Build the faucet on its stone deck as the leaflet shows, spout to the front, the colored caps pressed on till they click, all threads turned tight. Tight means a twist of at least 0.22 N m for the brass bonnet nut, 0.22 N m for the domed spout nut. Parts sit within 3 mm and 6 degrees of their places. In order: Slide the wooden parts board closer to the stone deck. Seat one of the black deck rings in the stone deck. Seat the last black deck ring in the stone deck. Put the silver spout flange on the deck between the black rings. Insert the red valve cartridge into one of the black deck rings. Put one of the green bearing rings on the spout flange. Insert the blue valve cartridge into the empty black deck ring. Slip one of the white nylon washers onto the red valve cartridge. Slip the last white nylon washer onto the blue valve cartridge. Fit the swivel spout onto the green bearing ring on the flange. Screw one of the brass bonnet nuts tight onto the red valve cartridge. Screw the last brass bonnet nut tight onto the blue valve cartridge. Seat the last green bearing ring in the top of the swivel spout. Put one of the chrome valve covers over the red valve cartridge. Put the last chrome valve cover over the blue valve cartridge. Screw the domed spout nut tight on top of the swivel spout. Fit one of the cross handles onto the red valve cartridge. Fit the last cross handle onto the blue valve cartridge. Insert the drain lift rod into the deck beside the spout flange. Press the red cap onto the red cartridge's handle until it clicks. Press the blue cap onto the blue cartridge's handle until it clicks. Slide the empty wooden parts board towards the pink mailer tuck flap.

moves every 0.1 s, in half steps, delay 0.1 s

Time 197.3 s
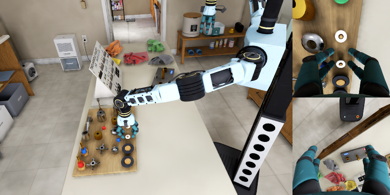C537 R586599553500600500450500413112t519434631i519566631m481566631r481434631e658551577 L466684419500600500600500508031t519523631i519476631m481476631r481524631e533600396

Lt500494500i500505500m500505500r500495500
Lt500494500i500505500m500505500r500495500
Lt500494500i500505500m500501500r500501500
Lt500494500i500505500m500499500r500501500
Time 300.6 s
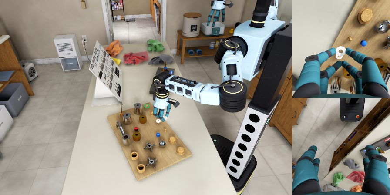C537 R608599584500600500430500429112t519434631i519566631m481566631r481434631e684551589 L509671438500600500445500417019t519516631i519481631m481496631r481508631e569607391

L503462646500496500500e383484551
L504462648
L504462648
L504462648
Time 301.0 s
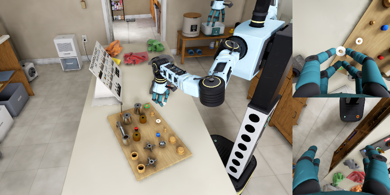C537 R608599584500600500430500429112t519434631i519566631m481566631r481434631e684551589 L509665461500600499446499416019t519516631i519481631m481496631r481508631e551605397

L503462649503498500500
L503462649503496500500
L503462649
L503462649
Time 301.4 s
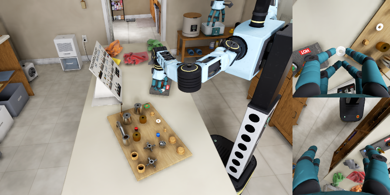C537 R608599584500600500430500429112t519434631i519566631m481566631r481434631e684551589 L509659484500600499447499415019t519516631i519481631m481496631r481508631e532597412

L503462649503498500500e434448639
L502464645503496500500
L501472635
L502498605
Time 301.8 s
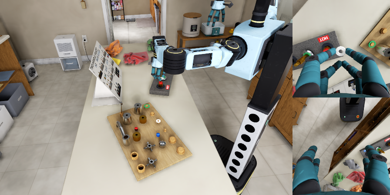C537 R608599584500600500430500429112t519434631i519566631m481566631r481434631e684550589 L509654505500600499448499414019t519516631i519481631m481496631r481508631e520589433

L502524574
L501534541
L500532518
L500520506
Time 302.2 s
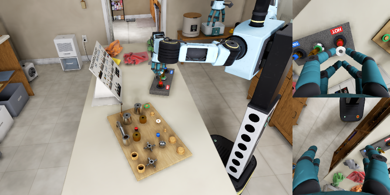C537 R608599585500600500430500429112t519434631i519566631m481566631r481434631e684550589 L509655522500600499449500414019t519516631i519481631m481496631r481508631e517588447

L501512502
hold
L502502499
hold
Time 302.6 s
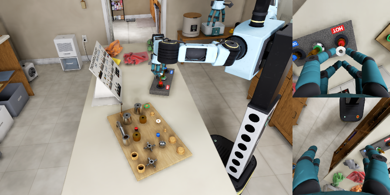C537 R608599584500600500430500429112t519434631i519566631m481566631r481434631e684550589 L509658523500600500449500414019t519516631i519481631m481496631r481508631e517588448

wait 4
L500498497
hold
hold
hold
L502506499
L502512496
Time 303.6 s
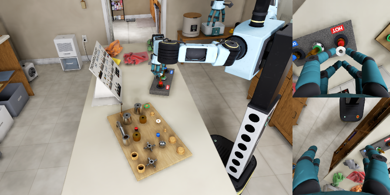C537 R608599584500600500430500429112t519434631i519566631m481566631r481434631e684550589 L509658523500600500449500414019t519516631i519481631m481496631r481508631e517589448

L502518496
L502520496
L502516499
L502510499
